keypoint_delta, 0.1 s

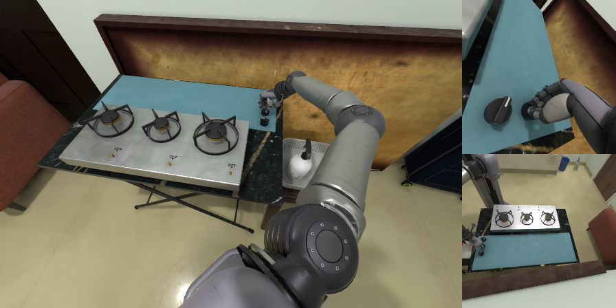R 147 541 615, 0 100 0, -66 0 75, 7, tips 13 30 104, 17 50 105, 3 49 105, -11 48 102. Base. Head -40 55. Camera 1292, 0 82 57, 100 0 0

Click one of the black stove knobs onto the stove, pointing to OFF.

R495468497494499508503499497t500512497i500493498m500497499r500498499 E501500
